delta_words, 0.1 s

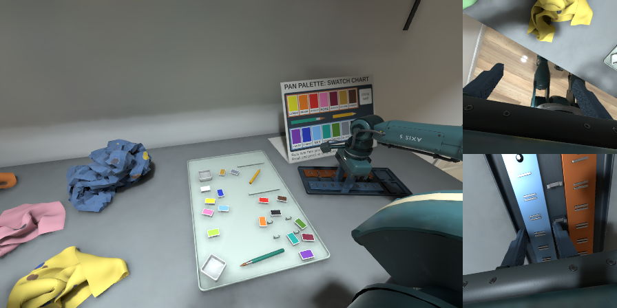R 360 461 465, 0 100 0, 3 0 100, 43. L -309 194 28, 0 100 0, 87 0 50, 110. Base. Head -30 36. Camera 478, 0 59 81, 100 0 0

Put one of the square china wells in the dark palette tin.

R up 3 open 7 L right 0 B500500500
